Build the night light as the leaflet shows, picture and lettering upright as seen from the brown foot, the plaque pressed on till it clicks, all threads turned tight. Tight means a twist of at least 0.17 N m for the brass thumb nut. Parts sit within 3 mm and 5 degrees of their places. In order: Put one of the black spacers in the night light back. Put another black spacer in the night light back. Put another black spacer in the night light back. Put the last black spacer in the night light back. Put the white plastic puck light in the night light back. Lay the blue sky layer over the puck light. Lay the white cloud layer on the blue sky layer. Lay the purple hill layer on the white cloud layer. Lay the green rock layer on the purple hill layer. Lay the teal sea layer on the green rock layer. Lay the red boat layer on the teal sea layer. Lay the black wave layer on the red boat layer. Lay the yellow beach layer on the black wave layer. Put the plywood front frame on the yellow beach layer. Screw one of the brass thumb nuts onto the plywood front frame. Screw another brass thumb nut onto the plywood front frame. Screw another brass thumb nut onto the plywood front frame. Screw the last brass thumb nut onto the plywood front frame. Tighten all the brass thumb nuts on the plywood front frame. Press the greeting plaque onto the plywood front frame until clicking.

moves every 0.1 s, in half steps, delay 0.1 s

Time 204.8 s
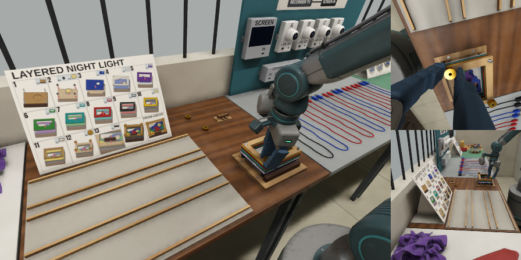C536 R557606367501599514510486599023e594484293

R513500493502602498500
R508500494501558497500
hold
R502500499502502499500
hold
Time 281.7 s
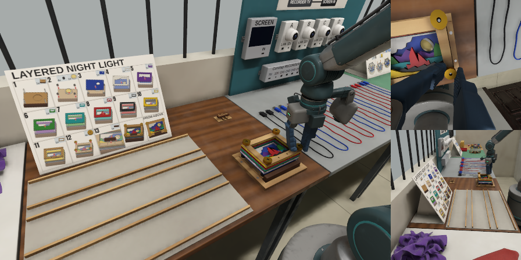C536 R589607381515599500599485507022e591485307

R498498494500552500500
R497498488500596500500
R495498486502620500500
R492498488502624499500
R490498490500624500500
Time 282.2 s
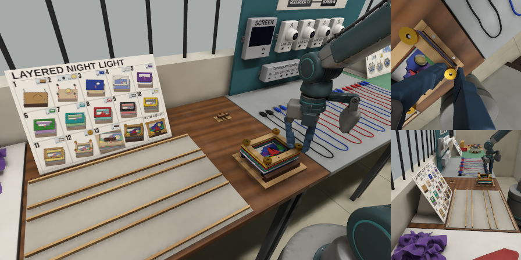C536 R588607379511599492581486443022e590485309

R488498492500624500500
R487498494498624499500
R486498497498622499500
R486498500500622498500
R486498501500622498500
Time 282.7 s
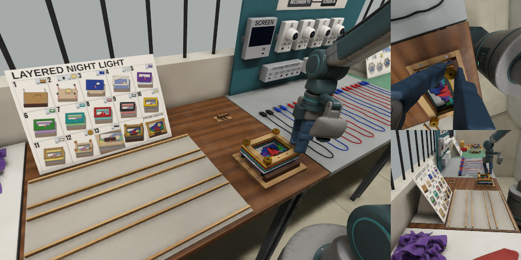C536 R585607378497599486483486403022e591485312

R488498503500622500500
R490498506500622500500
R491498508500622500500
R494498508500622500500
R496498509501622498500
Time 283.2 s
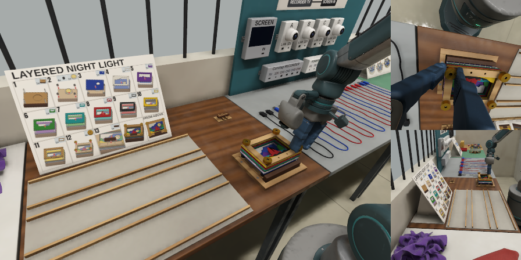C536 R583607380486599496405486474022e592485308

R498500510500622498500
R501500508500618500500
R504500507502616499500
R506500506502614499500
R507500505502614499500
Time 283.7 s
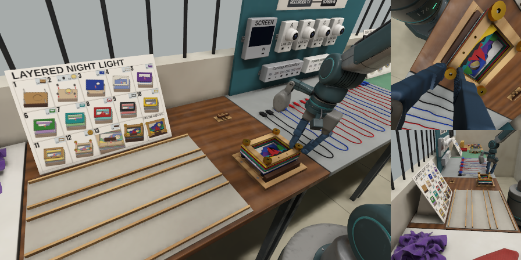C536 R583607383490599510425486565022e592484302

R507500500500612500500
R509500500500612500500
R509500496500612498500
R508500494500610498500
R509498492502612498500
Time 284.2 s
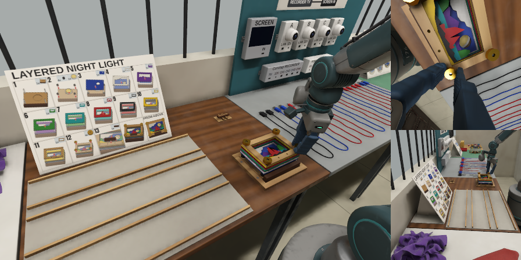C536 R586607384503599514517486597022e592484301

R507498491501618497500
R506498491501602497500
R503498494501558499500
hold
hold
